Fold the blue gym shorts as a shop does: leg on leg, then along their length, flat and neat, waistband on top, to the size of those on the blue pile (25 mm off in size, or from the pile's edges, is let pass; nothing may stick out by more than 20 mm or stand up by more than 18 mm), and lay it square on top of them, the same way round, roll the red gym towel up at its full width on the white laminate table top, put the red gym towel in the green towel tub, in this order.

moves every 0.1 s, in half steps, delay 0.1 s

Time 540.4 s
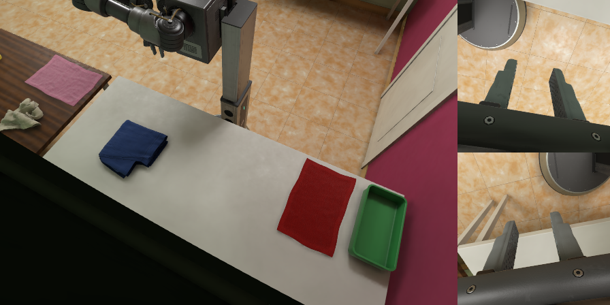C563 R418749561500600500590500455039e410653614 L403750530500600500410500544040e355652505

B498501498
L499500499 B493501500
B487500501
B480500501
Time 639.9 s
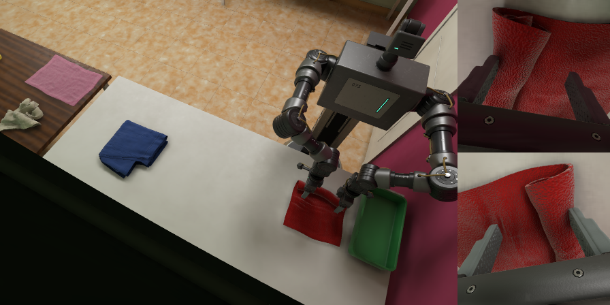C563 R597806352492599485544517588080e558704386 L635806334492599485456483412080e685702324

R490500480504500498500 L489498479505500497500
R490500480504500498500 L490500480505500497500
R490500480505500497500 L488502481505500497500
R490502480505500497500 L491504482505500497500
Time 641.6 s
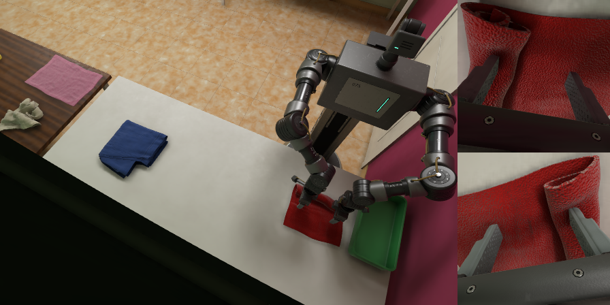C563 R592810341498600497545503589080e561709385 L629810323499600497455497411080e681706325

R501478502496500502500 L501478502496500502500
R504456507493500504500e486460507 L504456507493500504500
R511448521489500505500e485452510 L511448521489500505500
R519460538487500506500 L519460538487500506503
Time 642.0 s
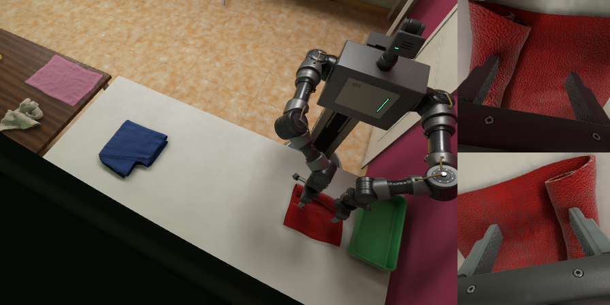C563 R593803343496600493544508589080e559702386 L630803324496600493455492411080e684700324

R521482541489500505500 L521482541489500505500
R517498534493500504504 L517498534493500504504
R514510529495500503500 L515510530495500503500e498500501
R513510527495500503500 L513512527495500503500
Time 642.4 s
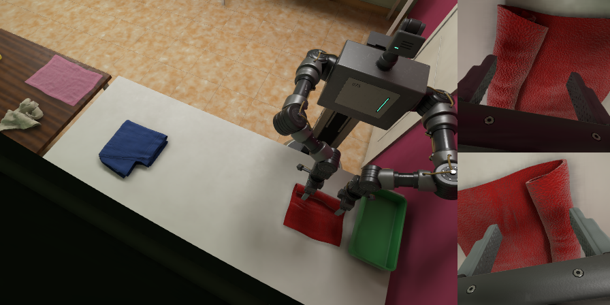C563 R596801350493599486544515588084e557701387 L634801332493599486456484412084e686698324

R509506518 L509506518
R504502509498500501500
hold
hold
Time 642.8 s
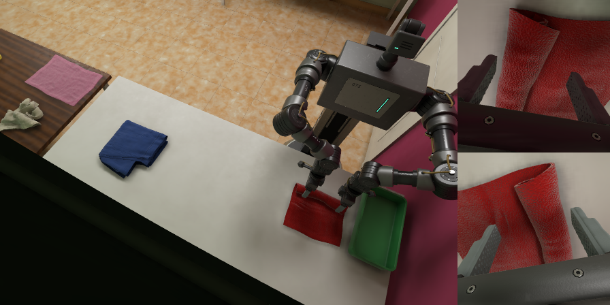C563 R597802353492598485544517588084e557701387 L635802334492598485456483412084e686698324

hold
hold
hold
R492504506498500501508 L512506496498500501508
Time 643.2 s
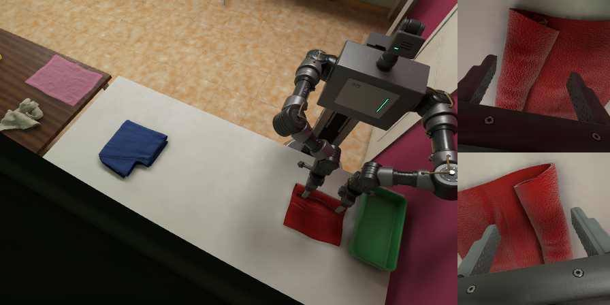C563 R597802353492599485544517588084e557701387 L635802334492599485456483412084e686698324

R483512511498500501516 L523512493498500501516
R476516514498500501500 L530516489498500501500
R478516513498500501500 L528516488
R485530510 L519530493498500501500
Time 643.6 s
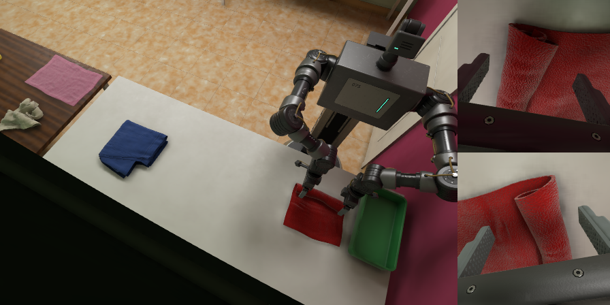C563 R594805355492598483544518588100e554703388 L639805332492598484456482412100e689700323

R493544504 L506544495
R496544496498500501500e506530495 L500544496498500501500
R498532492496500502500 L496532493496500502500
R497518495 L498518496
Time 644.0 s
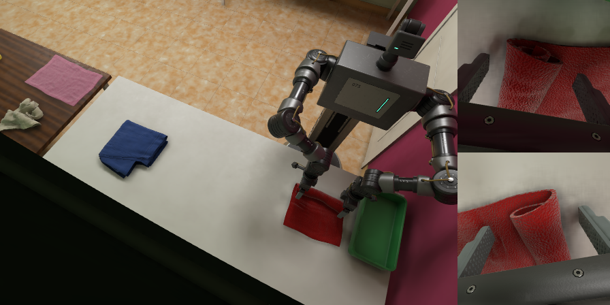C563 R592812355491598482544520588100e553708388 L641812331491598483456480412100e691706322

L499506498
hold
hold
hold
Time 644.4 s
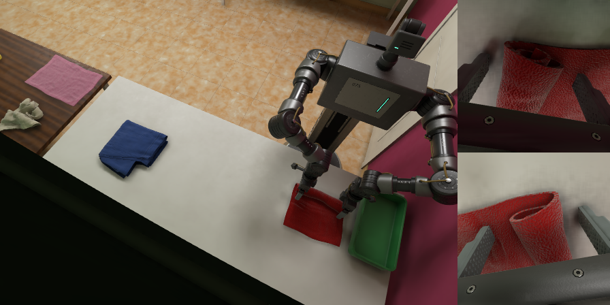C563 R592814354491598482544521587100e554710388 L640814330491598482456479413100e690708322

R496498493 L497498495
R494498487498500501500 L495498489498500501500
R492498484496500502500 L493498486
R492498484 L494500487498500501500
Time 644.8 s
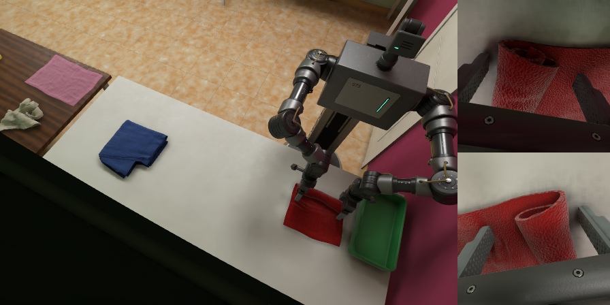C563 R591813352490598481544522587100e554709388 L639813329490598481456479413100e690708322

R492496484 L493496486498500501500
R492492484 L493492486e492488502
R494488487 L494486487e498486501
R496486491 L496486491e500490500
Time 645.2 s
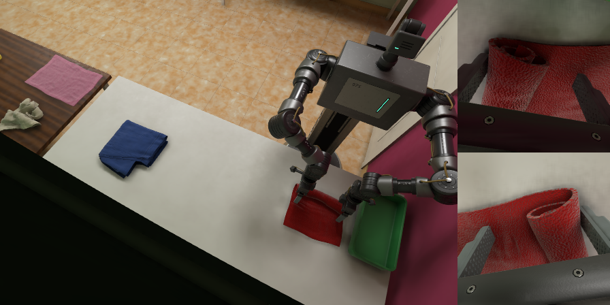C563 R589812349490598480544522587100e554709388 L638812326490597480456478413100e690706322

R496486493 L496486491e498486501
R498486492 L496486491e498488501
R496488491 L495486489
R495488489502500499500 L494488487502500499500
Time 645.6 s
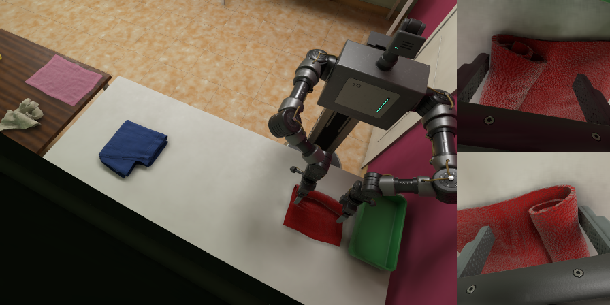C563 R589809348490598480544522587100e554707388 L637809324490597480456478413100e690704322

R494488487 L494488487
R494488487502500499500 L494490487502500499500
R493492486504500498500 L493492486504500498500
R492494484504500498500 L491494482504500498500
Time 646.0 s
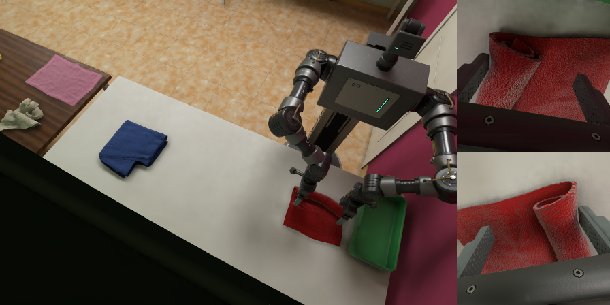C563 R588807345491598482544521588100e554705388 L636807322491598482456479413100e690703322

R492496484504500498500 L491496482504500498500
R492496484504500498500 L491496482504500498500
R491498482505500497500 L490498480505500497500
R490502480 L490500480
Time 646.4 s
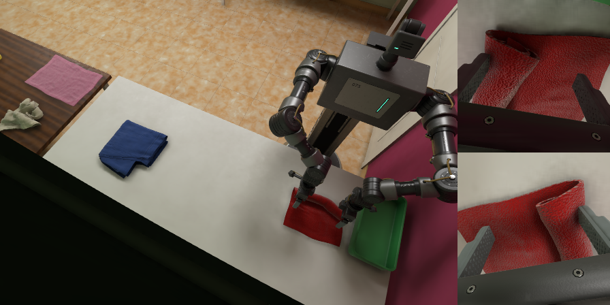C563 R586807341492599485544517588100e554705388 L634807317492599485456483412100e689703322

R489504479504500498500 L488504481504500498500
R490504480504500498500 L488504481504500498500
R494502487 L494502487
hold
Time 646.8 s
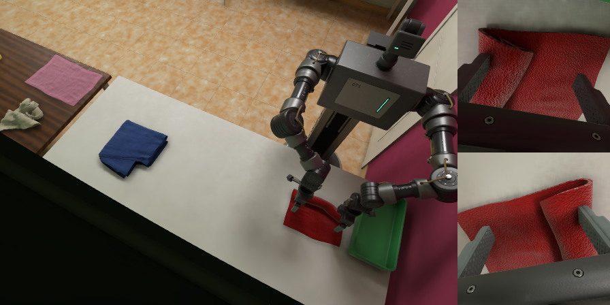C563 R584807338494599488544514589100e556706387 L632807314494599488456486412100e687704323

hold
hold
hold
R494502492504500498500 L496502491504500498500
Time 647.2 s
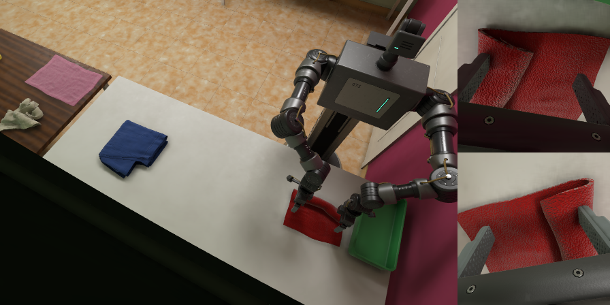C563 R584807338494599487544514589100e556706387 L632807314494599487456486412100e687704323

R491504482505500497500 L491506482505500497500
R489508479507500496500 L489508479507500496500
R489508479507500496500 L489508479507500496500
R489506479505500497500 L489506479505500497500
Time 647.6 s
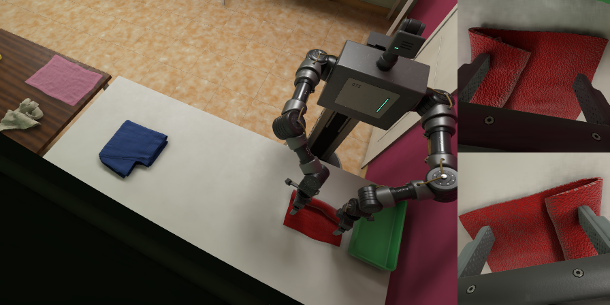C563 R582808334496600492544509589100e558708386 L630808310496600492455490411100e685705323

R490504480504500498500 L489504479504500498500
R490506480504500498500 L490506480504500498500
R490506480504500498500 L490506480504500498500
R494504487 L494504487
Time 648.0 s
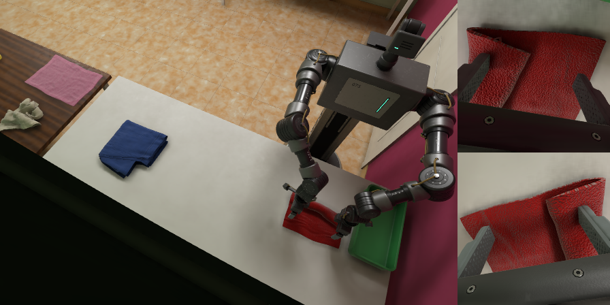C563 R580810330498600495545505589100e563711384 L628810306497600495455495411100e680708325

R497502495
hold
hold
hold
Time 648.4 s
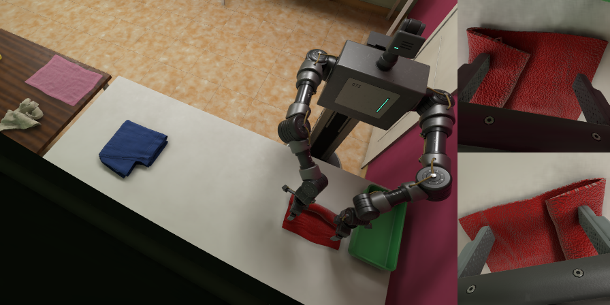C563 R579810329498600496544505589100e564711384 L628810305497600496455495411100e679708325

R496502493 L496502493
R493502486 L493502486
R491502482 L491502482
R491502482 L491502482
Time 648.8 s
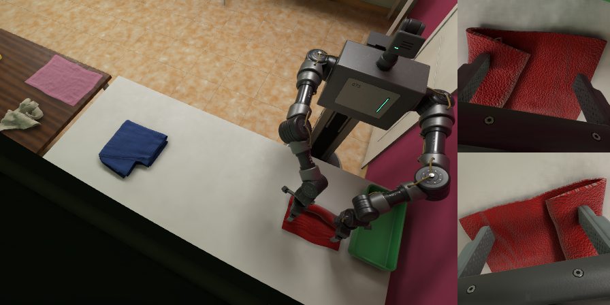C563 R578810327498600496545505589100e565712383 L626810303497600496455495411100e678709326

R491504482 L491504482
R491504482 L492504484
R492504484 L492506484
R493504486 L493506486
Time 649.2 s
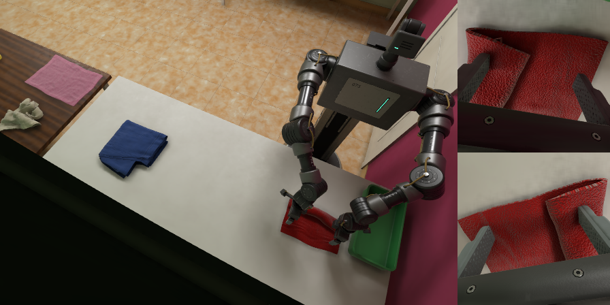C563 R577810324498600496544505589100e568713382 L625810300497600496455495411100e676710327

R496504491 L496504491
hold
R499502498
hold
hold
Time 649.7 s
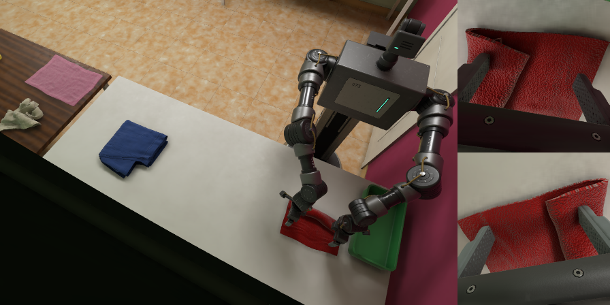C563 R576811322498600496545505589100e570715381 L624811299497600496455495411100e674711328

R500490500498500501500 L499490498
R500478500 L499476498497500499500
R500470500496500502500 L500468500496500500500
R502468504496500502500 L503468505496500502500
R507460519491500504500 L510462520491500504500
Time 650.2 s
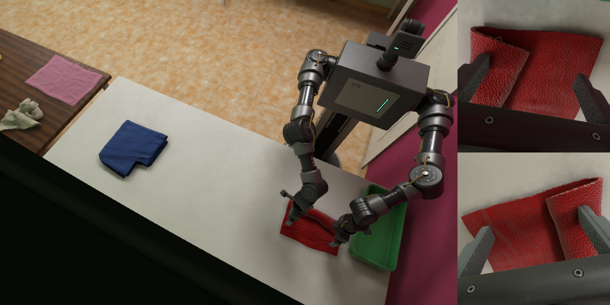C563 R576807322497600494544506589100e567710382 L624806298497600494455493411100e676707327

R518458536487500506500 L518458536486500507500
R522468543486500507500 L521468541486500507500
R521486541489500505500 L521486541490500507500
R519500538491500504500 L519500538493500504500
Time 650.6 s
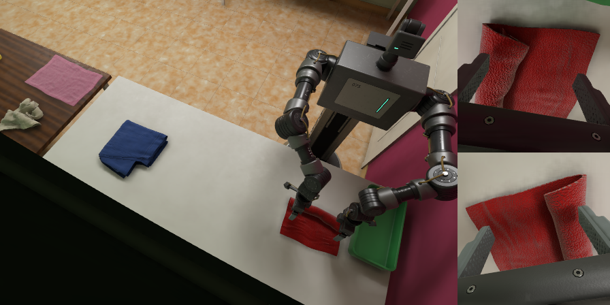C563 R579800328493599487544515589100e559704386 L627800304493599486456485412100e684701324

R515504530493500504500e484492508 L516504532493500504500
R512502519e493494504 L510502520
Re498498501
hold
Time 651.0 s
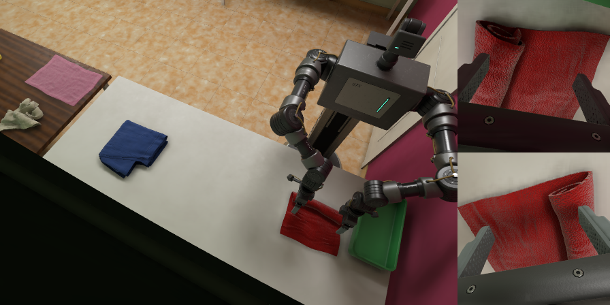C563 R582800334491598482544521588100e555702388 L630800311491598481456479413100e689700323

hold
hold
hold
hold
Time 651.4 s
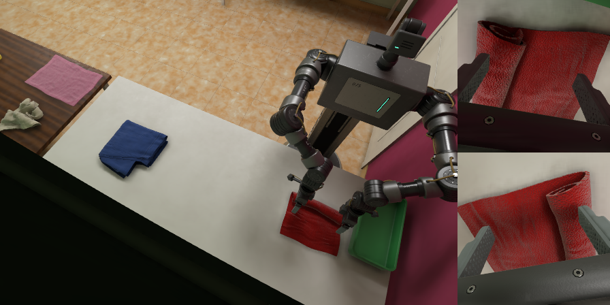C563 R582800334491598482544520588100e555702388 L630800310491598482456479412100e689700323

hold
R522504525498500501500 L505506533498500501500
R541514546496500502500 L510514560496500502500
R539532546495500503500 L514532558495500503500
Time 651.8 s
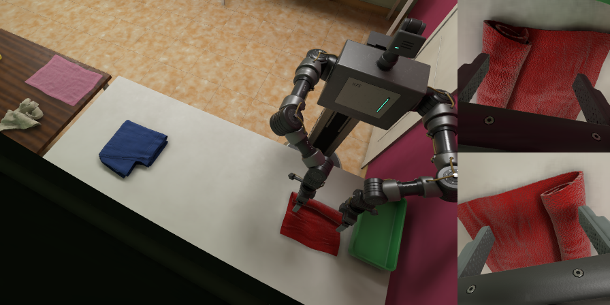C563 R586801339490598481544522587100e554703388 L631801316490598480456478413100e689701322

R522548529495500503500e508532494 L511548535
R507548510e505528497 L504548512498500501500
R499538498498500501500e504524498 L499538498498500501500
R496528496e501520497 L497526495
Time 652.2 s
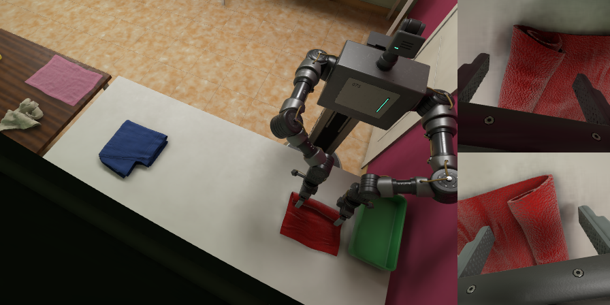C563 R589809342489597478543525587100e555707387 L633809320489597478457476413100e689706322

R497522495498500501500e501514497 L498522496498500501500
R493514486 L493514486
R487504475 L487504473
R487496473 L486496471
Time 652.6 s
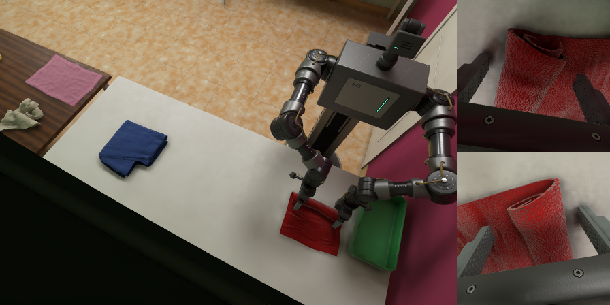C563 R587813339488597477543525587100e557711387 L631813317489597477457475413100e688710323

R489492479 L490492480
R492484484 L492484484
R492478484 L492478484
R490474480 L490474480
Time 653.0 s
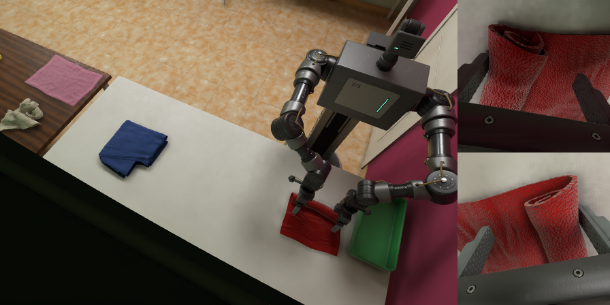C563 R585810335488597477543525587100e557710387 L629810313489597477457475413100e687708323

R489476479502500499500 L489476479502500499500
R493484486 L493484486
R497494495502500499500 L497494495
hold
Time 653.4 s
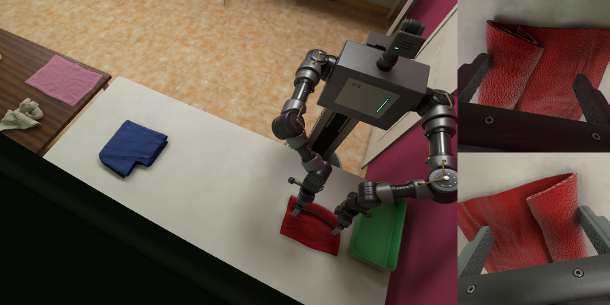C563 R584807332489597478543524587100e557708386 L628807310489597478457476413100e687706323

hold
hold
hold
R495496489504500498500 L495496489504500498500
R489492479507500496500 L489492479507500496500
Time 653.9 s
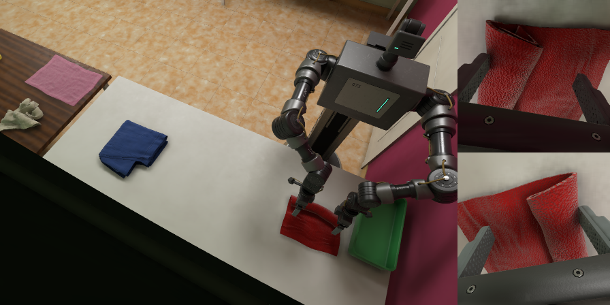C563 R584807332489597479543524587100e557708386 L628807310489597478457476413100e687706323

R484490468508500494500 L484492468509500496500
R482494464509500496500 L480494465509500496500
R483498466507500496500 L483498466507500496500
R487500469505500497500 L485500470505500497500
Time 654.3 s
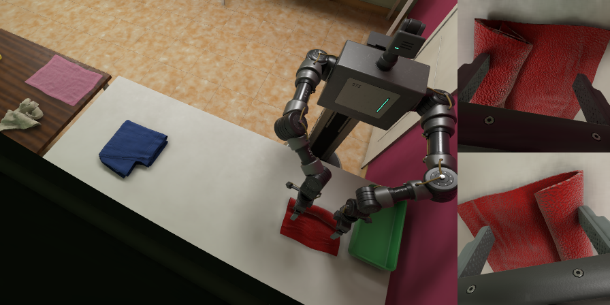C563 R581806326492599485544517588100e562709384 L624805304492598484456483412100e681707325

R485502470 L487502471504500498500
R486502471504500498500 L486502471504500498500
R491502482 L491500482
hold
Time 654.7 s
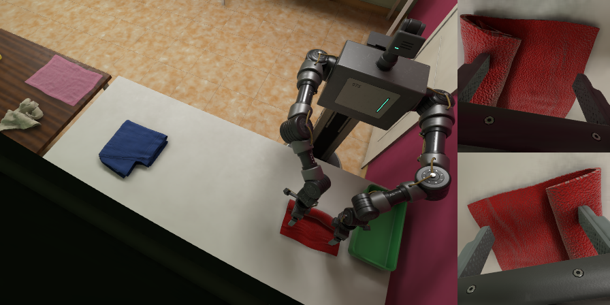C563 R578806320494599488544514589100e567711382 L621806298494599488456486411100e676709327

L500498500
hold
hold
R492502484 L491502482
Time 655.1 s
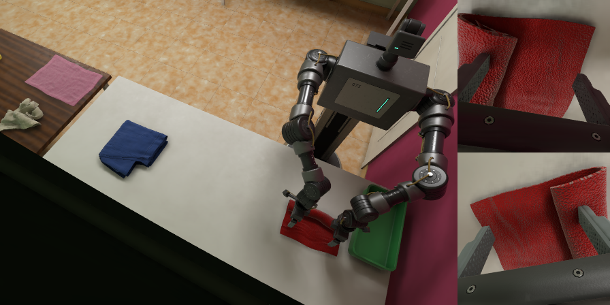C563 R578806319494599488544514589100e568711382 L621806298494599488456486411100e676709327

R484504468 L484504468
R481504462498500501500 L481506462498500501500
R483504466496500502500 L484508468496500502500
R487506473495500503500 L487506475495500503500
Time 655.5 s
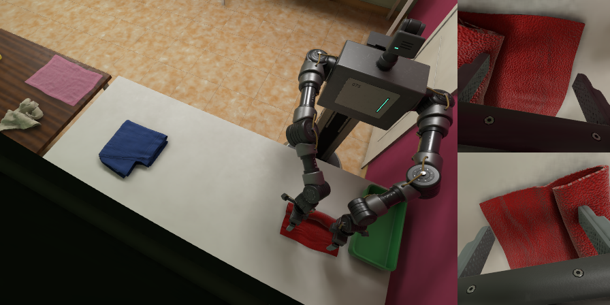C563 R574807314494599487544514589100e575715380 L618807292494599487456485412100e671712329

R490508480495500503500 L488506481
R495506489 L494504487496500502500
hold
hold
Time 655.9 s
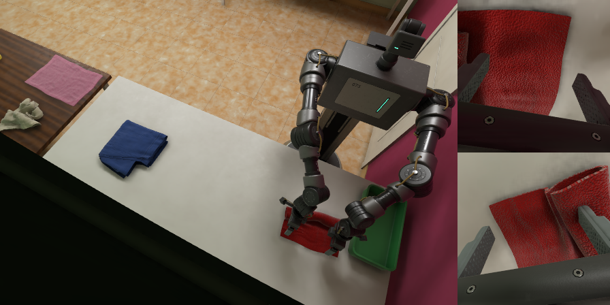C563 R573808310493599485544517588100e578718380 L616808288492598485456483412100e669714330

hold
hold
R499500498
hold
hold
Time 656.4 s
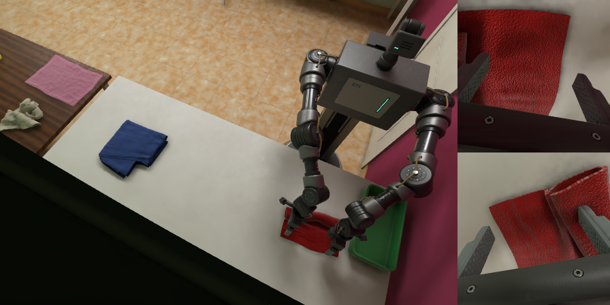C563 R573808310493599485544517588100e578718380 L616808288492598484456482412100e669714330

L499476507496500502500
L501454520493500504500
L516450546489500505500
L531464571486500507500
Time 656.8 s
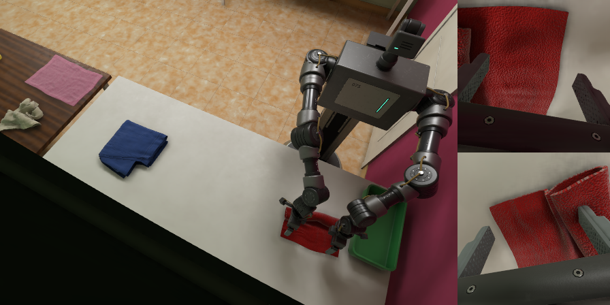C563 R573808310493599485544517588100e578718380 L617802291491598481456479413100e676707327

L542480584484500508500
L543494586486500507496
L535516574491500504500
L526532556496500502492
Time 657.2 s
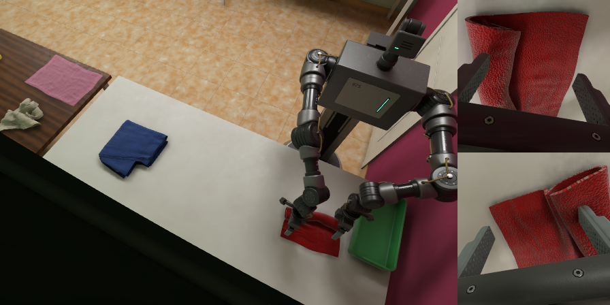C563 R573808310493599485544517588100e578718380 L625798307485594470458467416100e689704322

L517548534
L507552514500500500488
L501550502
L499540498
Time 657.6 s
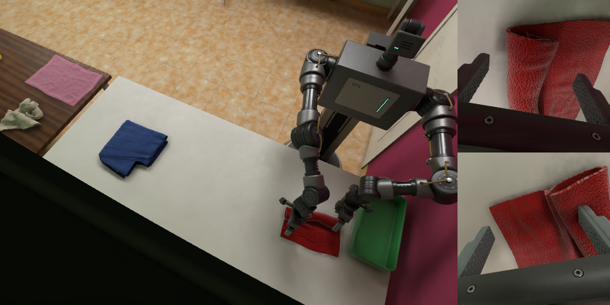C563 R573808310493599485544517588100e578718380 L628808313485594469458466416092e689711322

L499524498
hold
hold
hold
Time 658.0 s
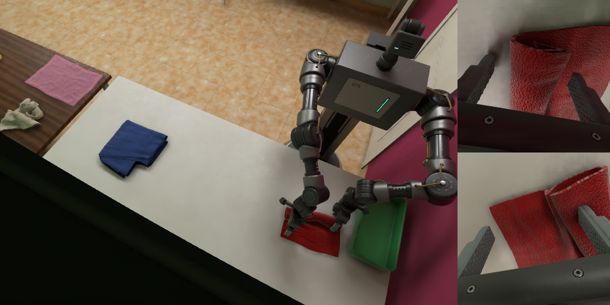C563 R573808310493599485544517588100e578718380 L628812313485594469458466416088e688713322

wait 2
L496504493505500497486
L494508487509500496469
L494508487
L495506494500500500473
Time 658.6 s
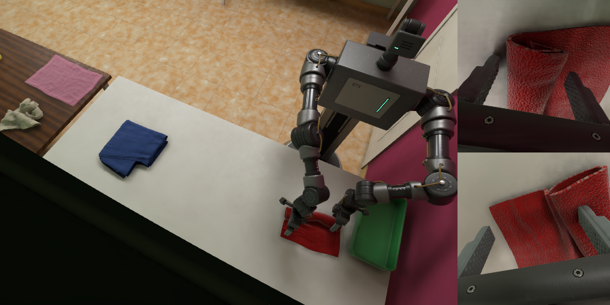C563 R573808310493599485544517588100e578718380 L627813312487595473457470415064e687714323

L497504495495500503500
L498502496493500504490
L501502497495500503490
L500504500496500502496
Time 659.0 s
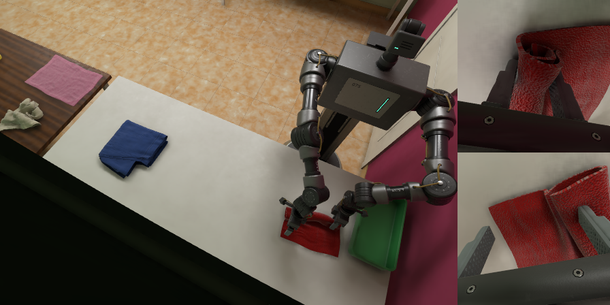C563 R573808310493599485544517588100e578718380 L626814311485594470458466416035e687715323

L500504500
hold
hold
R504480500496500502500
